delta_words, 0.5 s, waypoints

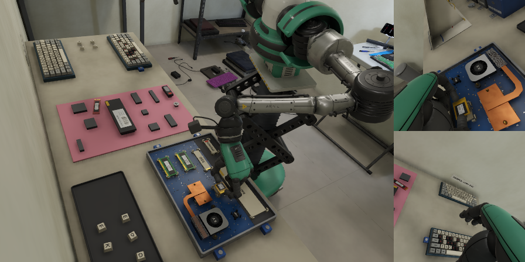R -89 330 1023, 0 100 0, -99 0 -16, 96, tips 15 -12 123, 21 106 124, 4 106 125, -13 107 122, -28 104 102. L 148 587 423, -12 99 -4, -55 -3 84, 14, tips 17 -26 107, 17 -66 108, 6 -45 63, -10 -43 56, -22 -42 51. Base. Camera 620, 9 67 73, 99 -14 0

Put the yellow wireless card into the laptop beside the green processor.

R right 0 tipaway 0 L left 2 down 15 away 5 tipaway 0 close 14t500495497i501506498m500500500r500500500l500500500 B501500500
